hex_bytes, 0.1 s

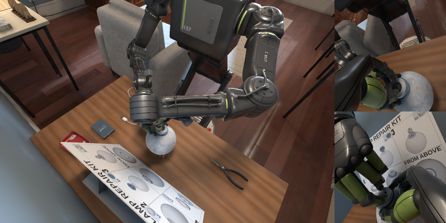R -5 554 332, 71 25 -65, -66 -6 -75, 28, tips 14 17 124, 15 74 125, 6 45 63, -10 43 56, -22 42 51. L 2 526 330, -1 100 -7, -27 -7 -96, 17, tips 15 -31 124, 23 -63 125, 6 -63 125, -10 -41 63, -21 -39 57. Base. Camera 699, 4 80 60, 100 -5 0

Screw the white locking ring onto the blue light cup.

800800800800800800DDC8008008008008008008008008008008008008008008007F87FF7F58038085C9CA7800800800800800800800800800800800800800800800800800800
